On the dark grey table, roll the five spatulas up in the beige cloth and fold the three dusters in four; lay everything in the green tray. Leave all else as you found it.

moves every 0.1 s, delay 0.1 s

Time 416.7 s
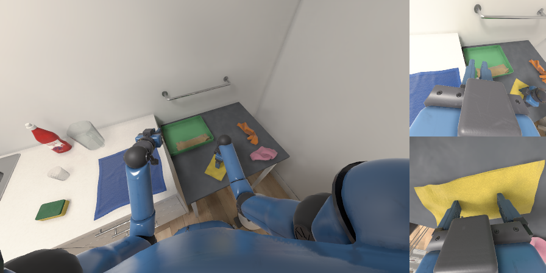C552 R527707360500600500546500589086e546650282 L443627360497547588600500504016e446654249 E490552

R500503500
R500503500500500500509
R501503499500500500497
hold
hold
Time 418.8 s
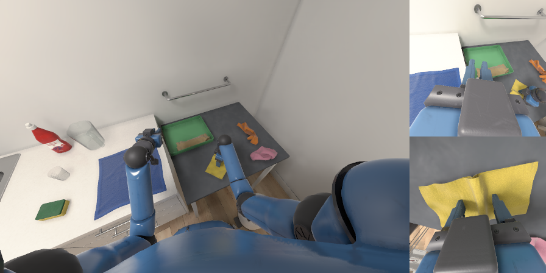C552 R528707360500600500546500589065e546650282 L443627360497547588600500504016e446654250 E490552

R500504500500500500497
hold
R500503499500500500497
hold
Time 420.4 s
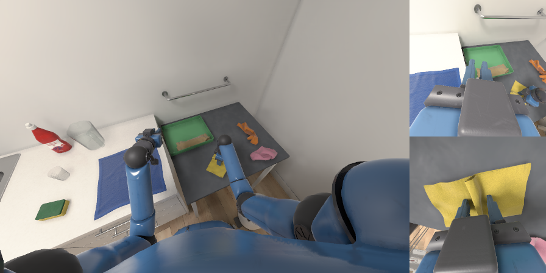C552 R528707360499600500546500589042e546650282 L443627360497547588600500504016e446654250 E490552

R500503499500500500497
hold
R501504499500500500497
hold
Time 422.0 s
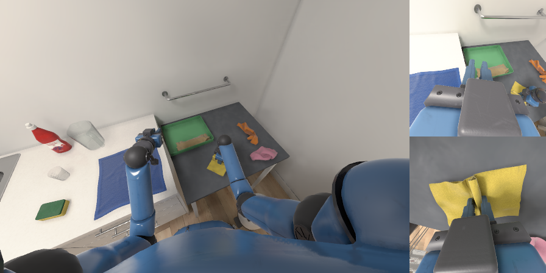C552 R528707360500600501546499589019e546650282 L443627360497547588600500504016e446654250 E490552

R501503500500500500497
hold
R500504500500500500497
hold
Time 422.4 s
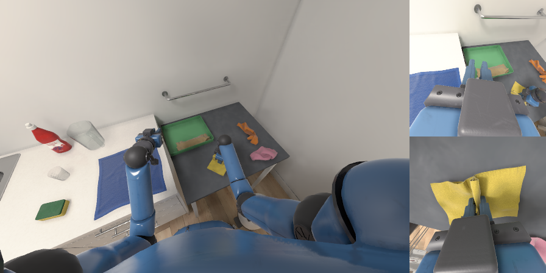C552 R528707360500600500546500589014e546650282 L443627360497547588600500504016e446654249 E490552

R501504499500500500497
L500500501
R501504500500500500497
hold
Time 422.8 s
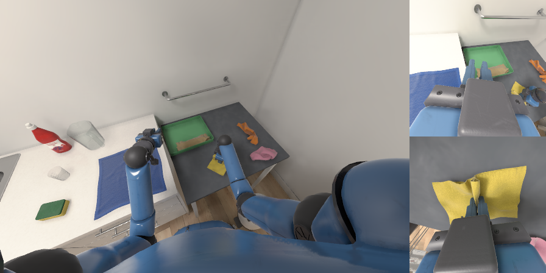C552 R528707360499600501546500589007e546650282 L443627360497547588600500504016e446654250 E490552

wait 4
R501503500
hold
hold
hold
R500504500
hold
hold
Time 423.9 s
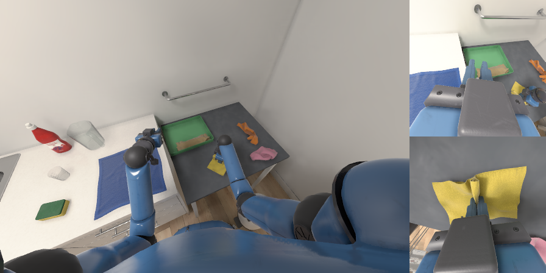C552 R527707360499600501546500589006e546650282 L443627360497547588600500504016e446654250 E490552

R501503500
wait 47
R501501500
R501498500
R500493500499500499500
R500489500
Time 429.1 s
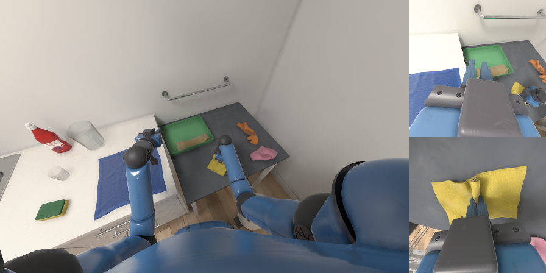C552 R528707359499600501546500589006e546650281 L443627360497547588600500504016e446654249 E490552

R500487500
R500487499
R500487500
R500488500
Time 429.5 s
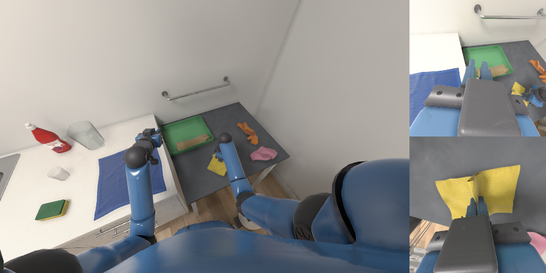C552 R528701359500600500546500589006e546650282 L443627360497547588600500504016e446654249 E490552

R500488500
R500489499
R500491500
R500493500
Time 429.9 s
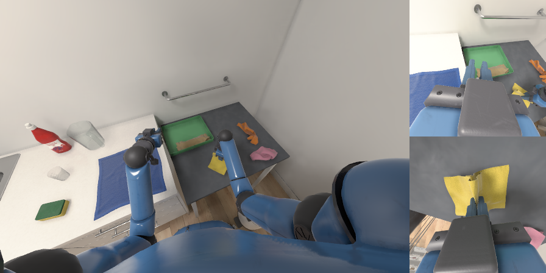C552 R528696359500600500546500589006e545650282 L443627360497547588600500504016e446654249 E490552

R500496500
hold
hold
hold
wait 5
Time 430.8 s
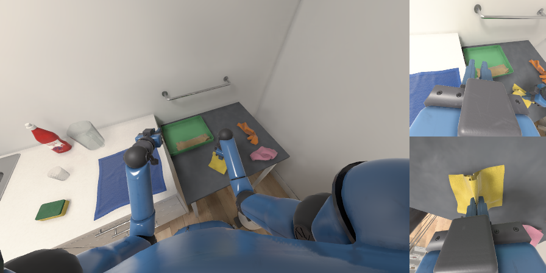C552 R528694359500600500546500589006e545650283 L443627360497547588600500504016e446654249 E490552

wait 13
R499493501502498500500
R499486502504495500500
R499479503507493500500
R498473504509492500500
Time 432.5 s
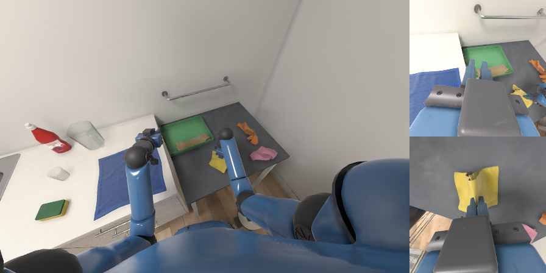C552 R527690360500600504542496591006e545650282 L443627360497547588600500504016e446654249 E490552

R497471505510492499500
R496472506510491499500
R491476510510491500500
R486480513510491500500
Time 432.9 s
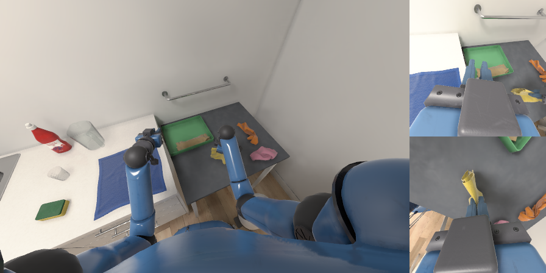C552 R526678363499598519529482594006e545651280 L443627360497547588600500504016e446654249 E490552

R483481515510491500500
R483482515510491500500
R483481514510491500500
R483481514510491500500
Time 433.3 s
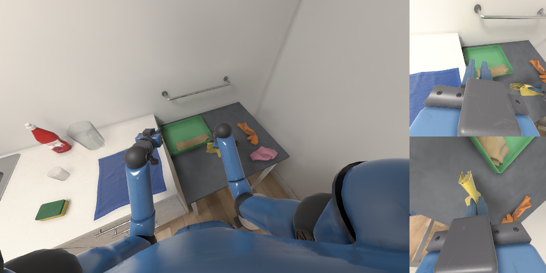C552 R518670369496594534516467593006e543650281 L443627360497547588600500504016e446654249 E490552

R482481514510491500500
R483481514511491500500
R483481514511491500500
R482482514510491500500
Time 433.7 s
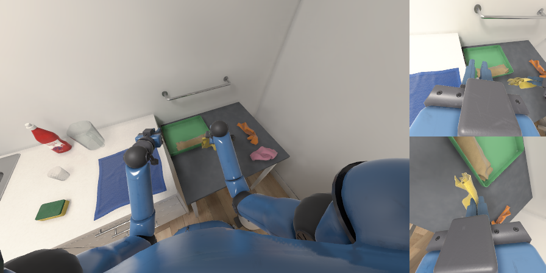C552 R511661375490588547503453588006e541649283 L443627360497547588600500504016e446654249 E490552

R479484516509492500500
R476488519508493500500
R473490520508493500500
R472492521508494500500
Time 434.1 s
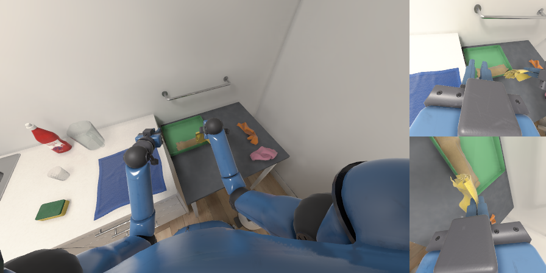C552 R501655383484581557493442581006e538648286 L443627360497547588600500504016e446654249 E490552

R470493521507494500500
R471493521507494500500
R471492521507494500500
R471492521507494500500
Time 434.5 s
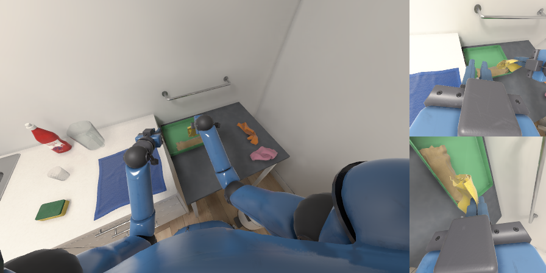C552 R488652393479574564486433573006e533645291 L443627360497547588600500504016e446654249 E490552

R470492521507494500500
R471493521507494500500
R471493521507493500500
R471493519507494500500
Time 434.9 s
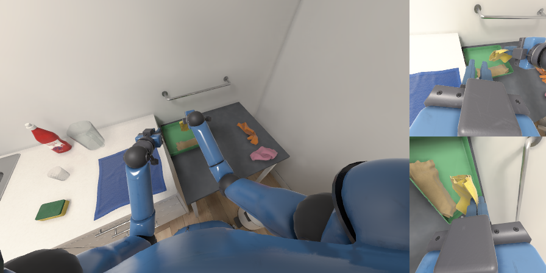C552 R475649402473568569479426564006e528640297 L443627360497547588600500504016e446654249 E490552

R477494516506495500500
R484495511505496501500
R492497505
hold
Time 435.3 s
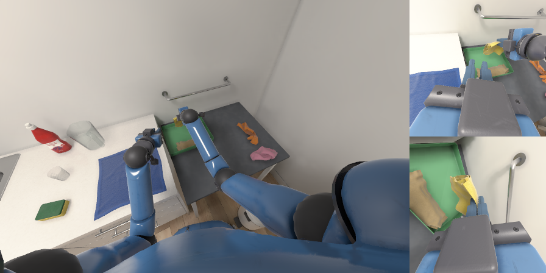C552 R466647409468562572475421557006e524636302 L443627360497547588600500504016e446654249 E490552

hold
hold
hold
hold
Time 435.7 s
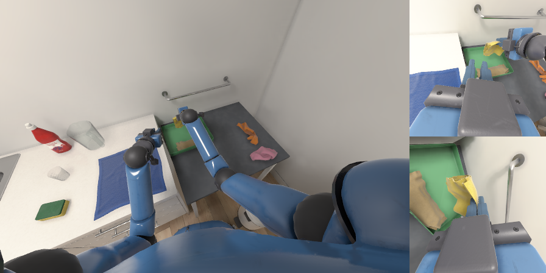C552 R465647409468562572475421556006e523636302 L443627360497547588600500504016e446654249 E490552

hold
R500502500 L500502500
R500508500e500508501 L500508500e500508499
R500516500e500516501 L500516499e500517500
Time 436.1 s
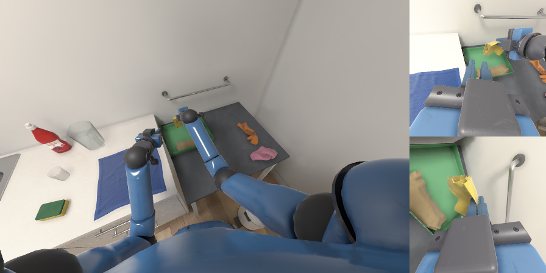C552 R465647409468562572475421556006e523636302 L443627360497547588600500504016e446653249 E490552

R500522500e500521500 L500522500e500521498
R500524500e500521499 L500525500e500521496
R500523500e500521499 L500524500e500521496
R500520500e500520500 L500520500e500520499
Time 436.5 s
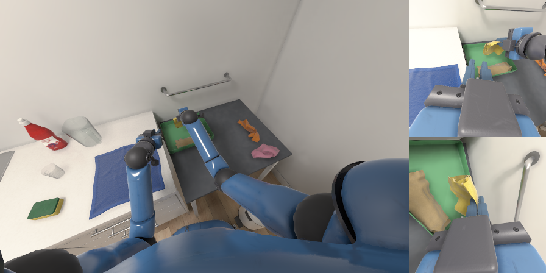C552 R465649409468562572475421557006e524635301 L443629360497547588600500504016e446653248 E490552

R500517500e500519501 L500517500e500519501
R500518499e500519500 L500518499e500520500
R500519499e500520500 L500518499e500520500
R500519500e500520500 L500519500e500520500
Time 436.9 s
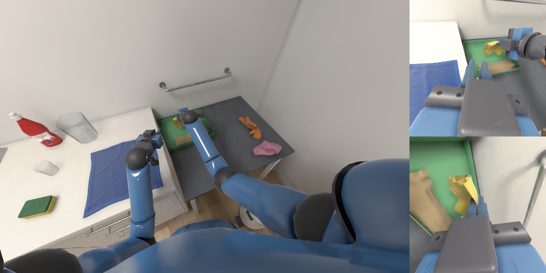C552 R465649409468562572475421557006e524635301 L443629360497547588600500504016e446653248 E490552

R500515500e499519502 L500515500e500520503
R501508500e499514502 L500508500e500515505
R500501500
hold
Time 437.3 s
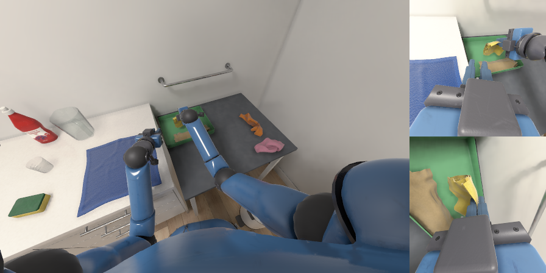C552 R466646409468562572475421556006e523636302 L443627360497547588600500504016e446653249 E490552

hold
hold
hold
hold
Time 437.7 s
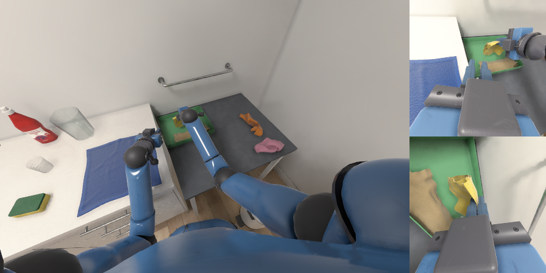C552 R465646409468562572475421556006e523636302 L443627360497547588600500504016e446654249 E490552

hold
hold
hold
hold
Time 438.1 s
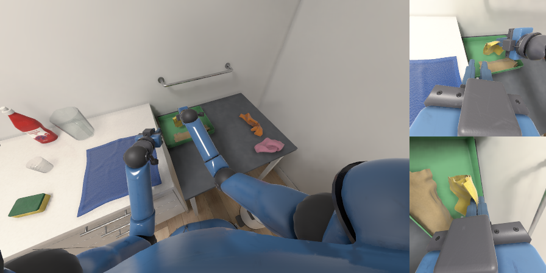C552 R465647409468562572475421556006e523636302 L443627360497547588600500504016e446654249 E490552

hold
hold
hold
hold
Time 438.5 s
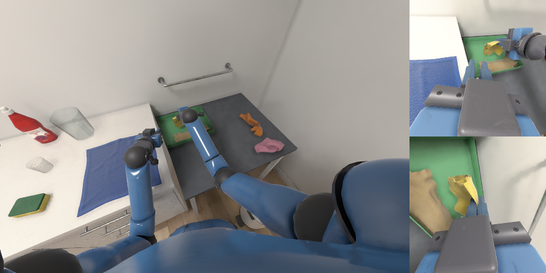C552 R465647409468562572475421556006e523636302 L443627360497547588600500504016e446654249 E490552

hold
hold
hold
hold
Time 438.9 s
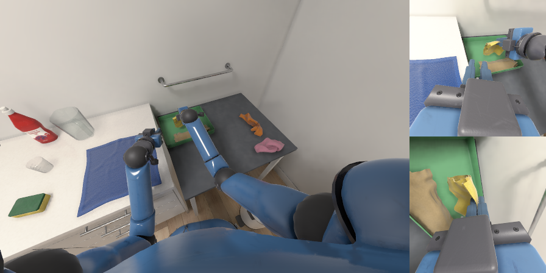C552 R465647409468562572475421556006e523636302 L443627360497547588600500504016e446654249 E490552

hold
hold
hold
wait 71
R497500502501500500500
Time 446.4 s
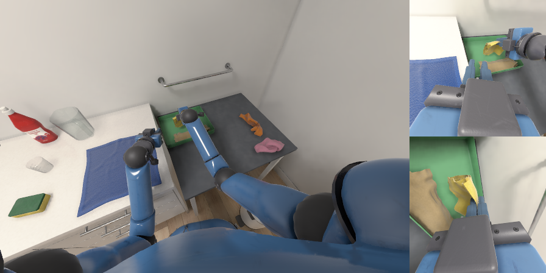C552 R465647409468562572475421556006e523636302 L443627360497547588600500504016e446654249 E490552

R493501506502500500500
R489501510503500501500
R486502512504500502500
R485503512504500502500
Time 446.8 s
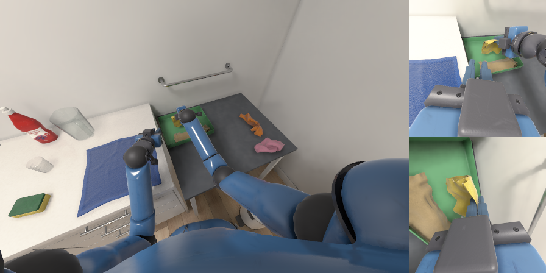C552 R462647412467559574476419554006e522634303 L443627360497547588600500504016e446654249 E490552

R485502512505500502500
R485502513505500502500
R485502513504500502500
R485502512504500502500
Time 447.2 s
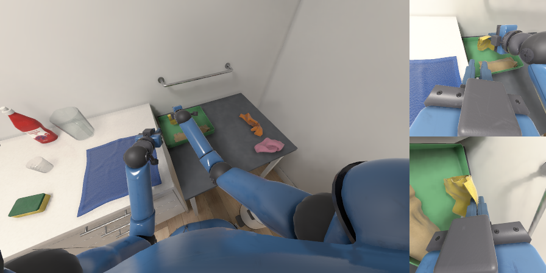C552 R455649418466553578478415548006e519631306 L443627360497547588600500504016e446654249 E490552

R485502512505500502500
R485502512505500502500
R485503512505500502500
R485505511505500502500
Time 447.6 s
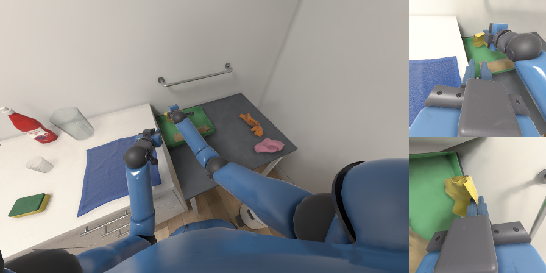C552 R448650424464546581481411542006e515626309 L443627360497547588600500504016e446654249 E490552

R485507509505500502500
R485507508505500502500
R486508507504500502500
R492512502500500501500
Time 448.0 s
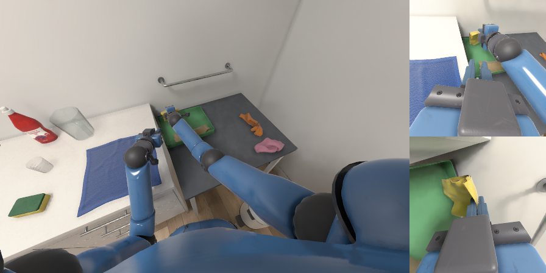C552 R441653428463539584484408535006e510618314 L443627360497547588600500504016e446654249 E490552

R499516496497500499500
R505514489495500498500
R508509483494500497500
R509505481494500497500
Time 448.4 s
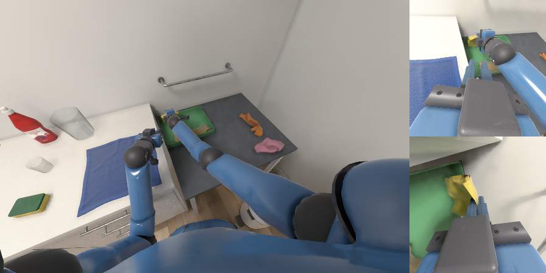C552 R441659425464544582482410540006e508616314 L443627360497547588600500504016e446654249 E490552

R508504481494500497500
R506504485494500498500
R504503489496500499500
R502501495498500499500
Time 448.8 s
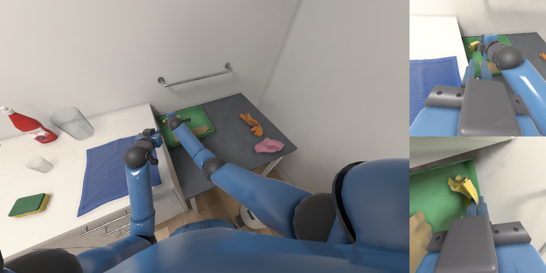C552 R444661418466552578479415548006e512625308 L443627360497547588600500504016e446654249 E490552

R500501498
hold
hold
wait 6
R502501497
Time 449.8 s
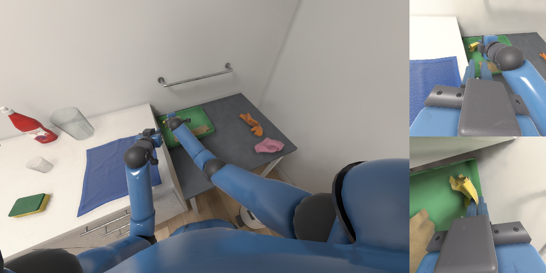C552 R445661417466553577478415549006e512626308 L443627360497547588600500504016e446654249 E490552

R503502494499500500500
R504504491497500499500
R506505488496500498500
R506507487496500498500
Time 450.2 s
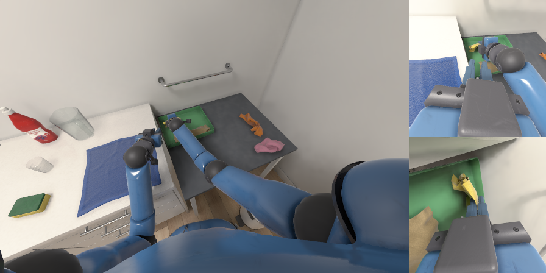C552 R446662415466555576478417550006e513628306 L443627360497547588600500504016e446654249 E490552

R505507487496500499500
R505509488495500498500
R505511490494500497500
R505513491493500497500
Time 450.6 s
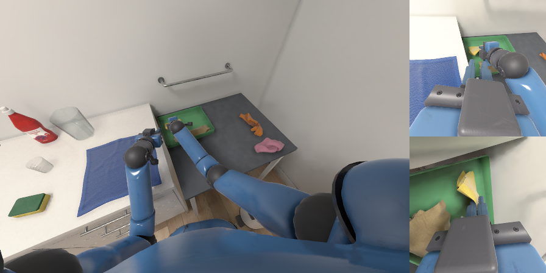C552 R448666409468561572476421556006e515631303 L443627360497547588600500504016e446654249 E490552

R505513491492500497500
R503512494492500496500
R502512496492500496500
R501512497492500497500
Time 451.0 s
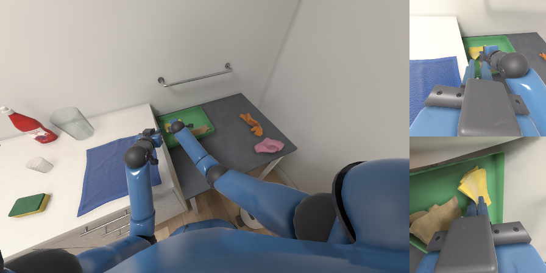C552 R450671406471570565472429564006e515631304 L443627360497547588600500504016e446654249 E490552

R501511497492500497500
R501509496494500497500
R501506497496500498500
hold
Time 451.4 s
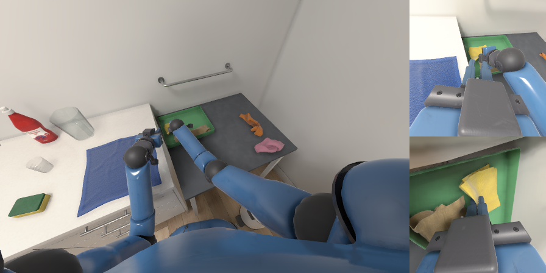C552 R451676404475578557469438572006e513627307 L443627360497547588600500504016e446654249 E490552

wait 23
R500500500500500500512
hold
hold
hold
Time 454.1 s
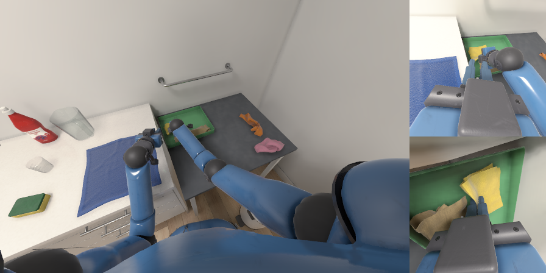C552 R451677404475579556468439573006e513627307 L443627360497547588600500504016e446654249 E490552

hold
hold
hold
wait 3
R502495497
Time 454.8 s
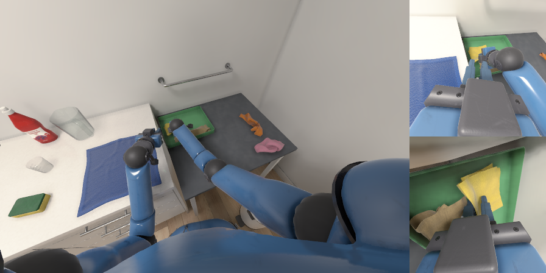C552 R451677404475579556468439573018e513627307 L443627360497547588600500504016e446654249 E490552

R503489493
R505484488
R507480486
R510478489
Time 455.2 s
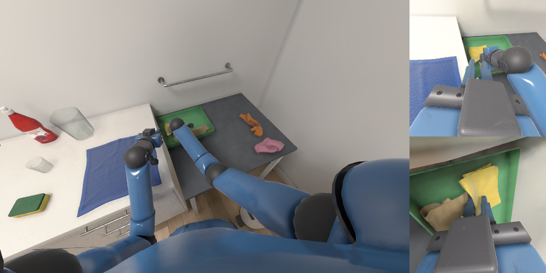C552 R452672400475579556468439573018e514630304 L443627360497547588600500504016e446654249 E490552

R514478494
R516479497499500499500
R517479498
R519481500
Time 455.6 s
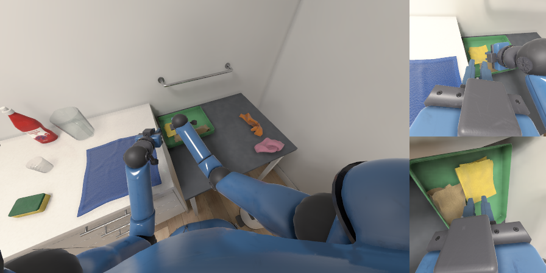C552 R458662397476580555468440573018e518633302 L443627360497547588600500504016e446654249 E490552

R520483501
R521485504499500500500
R524488507
R524489508499500499500
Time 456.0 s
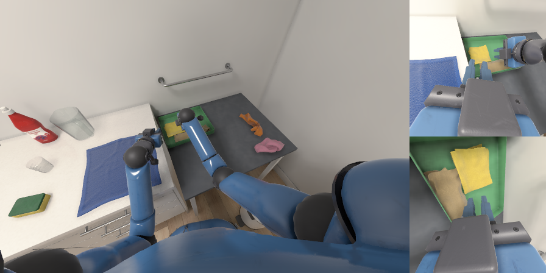C552 R468655399476580554468441574018e521635302 L443627360497547588600500504016e446654249 E490552

R525490508
R524489508499500500500
R524490507
R524489507499500499500
